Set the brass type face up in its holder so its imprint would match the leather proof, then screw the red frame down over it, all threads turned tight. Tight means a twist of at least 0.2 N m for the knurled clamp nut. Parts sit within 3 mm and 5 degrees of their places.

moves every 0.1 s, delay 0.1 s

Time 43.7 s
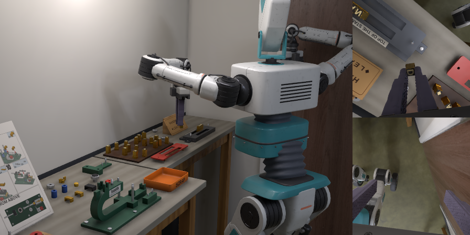C514 R630601807500600500582500558128e700547785 L507640779499600499539500408014e476566708

L534500541501461500500
L530500535501467500500
L523501527501474500500
L516503520501481500500
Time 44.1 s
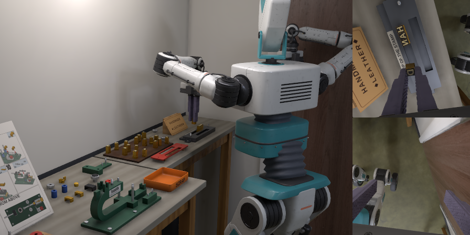C514 R630601807500600500582500558128e700547785 L522640796500600499581500442014e489565727

L508506511501489500500
L502509504501496500500
L500512501
L500514500
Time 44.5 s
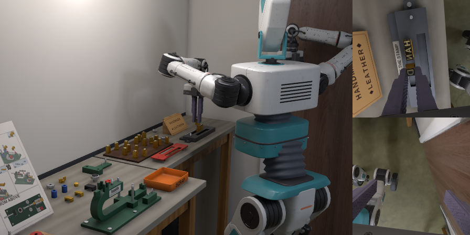C514 R630601807500600500582500558128e700547785 L525643800500600500589500454014e494567732

L500513500
L500511500
hold
hold
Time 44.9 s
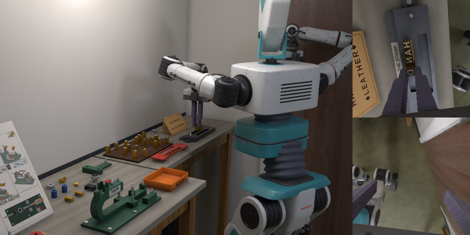C514 R630601807500600500582500558128e700547785 L525648800500600500589500454014e494570733

L500500500
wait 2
L500501500
L500502501500499499500
L500505501
